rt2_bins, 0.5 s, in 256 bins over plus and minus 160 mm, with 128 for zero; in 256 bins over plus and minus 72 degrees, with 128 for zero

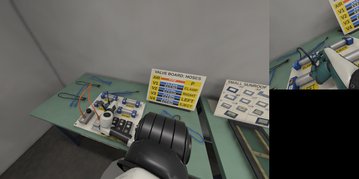R 439 -446 79, 82 -33 -47, -38 -93 0, 2, tips 19 35 107, 18 58 108, 7 45 62, -10 43 56, -22 42 51. Base. Head -64 40. Camera 31 -81 660, 32 -68 -65, -90 -43 1

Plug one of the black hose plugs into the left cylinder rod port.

0 130 129 127 128 128 128 255 128 128 128 128 128 128 128 128 128 128 128 128 128 128 128 128 128 128 128 128
